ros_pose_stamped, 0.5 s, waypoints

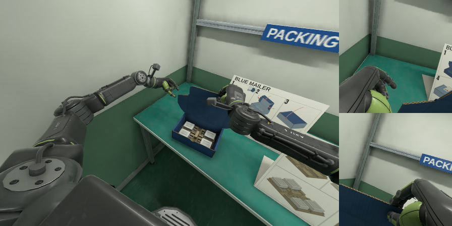R 596 29 282, 58 37 -73, 79 -7 60, 0, tips 18 40 124, 27 53 126, 9 51 124, -10 40 60, -21 40 54. L 631 265 211, 12 -75 -65, -99 -17 1, 35, tips 15 -12 124, 15 -81 126, 6 -44 74, -10 -40 66, -22 -39 59. Base. Camera 97 38 625, 63 31 -71, 45 -89 0
right_pose: {position: {x: 0.5963, y: 0.0294, z: 0.2817}, orientation: {x: 0.636, y: 0.677, z: 0.358, w: 0.094}}
right_gripper: {position: 0.0000}
right_thumb: {thumb_x: 0.0175, thumb_y: 0.0396, thumb_z: 0.1237}
right_index: {index_x: 0.0265, index_y: 0.0534, index_z: 0.1259}
right_middle: {middle_x: 0.0086, middle_y: 0.0510, middle_z: 0.1240}
right_ring: {ring_x: -0.0100, ring_y: 0.0404, ring_z: 0.0600}
right_little: {little_x: -0.0208, little_y: 0.0404, little_z: 0.0541}
left_pose: {position: {x: 0.6312, y: 0.2650, z: 0.2112}, orientation: {x: 0.695, y: -0.586, z: 0.317, w: 0.271}}
left_gripper: {position: 0.0351}
left_thumb: {thumb_x: 0.0150, thumb_y: -0.0123, thumb_z: 0.1242}
left_index: {index_x: 0.0147, index_y: -0.0813, index_z: 0.1255}
left_middle: {middle_x: 0.0064, middle_y: -0.0436, middle_z: 0.0740}
left_ring: {ring_x: -0.0101, ring_y: -0.0397, ring_z: 0.0655}
left_little: {little_x: -0.0217, little_y: -0.0392, little_z: 0.0593}
base: {forward: 0.0000, left: 0.0000, turn_left: 0.000}

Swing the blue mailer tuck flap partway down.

right_pose: {position: {x: 0.5717, y: 0.0339, z: 0.2667}, orientation: {x: 0.567, y: 0.659, z: 0.448, w: 0.207}}
right_thumb: {thumb_x: 0.0194, thumb_y: 0.0704, thumb_z: 0.1081}
right_index: {index_x: 0.0195, index_y: 0.0343, index_z: 0.1168}
right_middle: {middle_x: 0.0048, middle_y: 0.0389, middle_z: 0.1165}
right_ring: {ring_x: -0.0099, ring_y: 0.0416, ring_z: 0.0570}
right_little: {little_x: -0.0209, little_y: 0.0405, little_z: 0.0514}
left_gripper: {position: 0.0364}
left_thumb: {thumb_x: 0.0151, thumb_y: -0.0119, thumb_z: 0.1242}
left_index: {index_x: 0.0148, index_y: -0.0808, index_z: 0.1254}
left_middle: {middle_x: 0.0064, middle_y: -0.0436, middle_z: 0.0741}
left_ring: {ring_x: -0.0101, ring_y: -0.0398, ring_z: 0.0650}
left_little: {little_x: -0.0213, little_y: -0.0385, little_z: 0.0586}
base: {forward: -0.0005, left: 0.0001, turn_left: -0.001}
